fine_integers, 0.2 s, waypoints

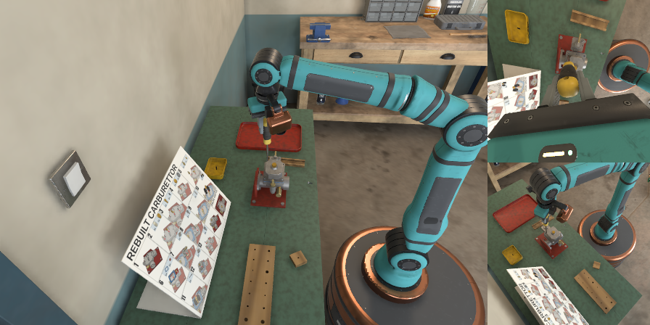R 623 75 290, 3 -12 -99, -78 -62 5, 31. Camera 338 846 871, 33 -67 -66, -91 -41 -4
62265,7483,29038,27413,-13233,1231,3098

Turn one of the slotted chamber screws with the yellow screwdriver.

62287,7490,28923,27715,-12485,1158,2172
